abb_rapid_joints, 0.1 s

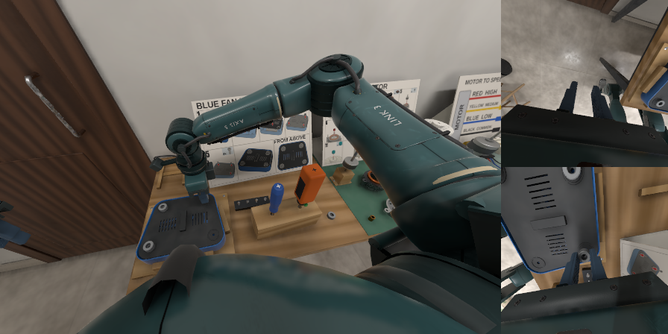R joints 98 11 -109 95 -83 72 -6, 419 9 88, -1 0 -100, 100 -5 -1, 20. L joints 117 78 -119 108 94 -86 -158, 399 402 145, 0 1 -100, -12 -99 -1, 27. Torso joints 351. Base. Head -19 46. Camera 105 -27 500, 66 -23 -72, -33 -94 0
T_ROB_R: MoveAbsJ [98.2,11.4,-108.6,94.7,-82.7,72.5,-6.2], vmax, fine, tool0;
T_ROB_R: g_MoveTo 20.2;
T_ROB_L: MoveAbsJ [117.0,77.9,-119.3,108.4,94.0,-85.9,-158.2], vmax, fine, tool0;
T_ROB_L: g_MoveTo 27.2;
Set_torso [350.9];
Set_base [0.0,0.0,0.0];
Set_head [-19.3,45.8];

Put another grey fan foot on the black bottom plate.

T_ROB_R: MoveAbsJ [97.6,11.3,-109.0,94.3,-83.2,72.0,-6.3], vmax, fine, tool0;
T_ROB_R: g_MoveTo 12.1;
Set_base [-0.3,-0.1,0.0];
Set_head [-19.2,45.7];
